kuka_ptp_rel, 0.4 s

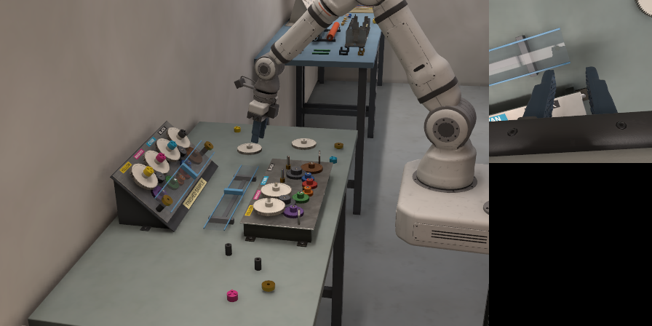R joints 10 27 108 0 34 -1, 599 -90 116, 19 -3 -98, -15 -99 0, 32. Torso joints 503. Base. Camera 105 1619 823, 28 -87 -41, -96 -29 -3

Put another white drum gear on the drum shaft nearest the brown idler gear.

PTP_REL {A1 7.34, A2 9.85, A3 -16.28, A4 0.95, A5 11.62, A6 -12.94}
